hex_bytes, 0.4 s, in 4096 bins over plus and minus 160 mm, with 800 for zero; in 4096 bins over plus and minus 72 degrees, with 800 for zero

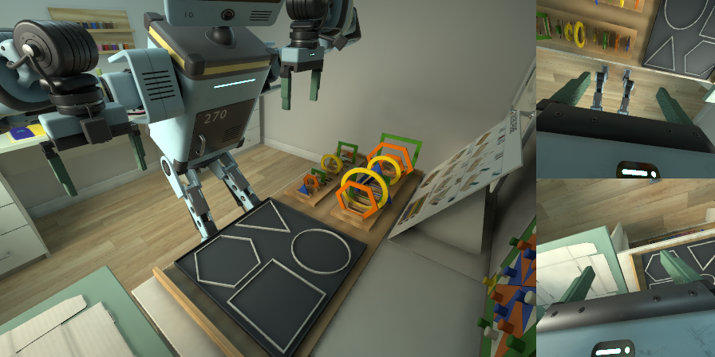R -296 229 397, 0 100 0, 67 0 74, 110. L 83 155 650, 0 100 0, -67 0 -74, 110. Base. Camera 1253, 0 51 86, 100 1 0

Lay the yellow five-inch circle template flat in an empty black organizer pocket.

80080080080080080000080080080080080080000081B557813
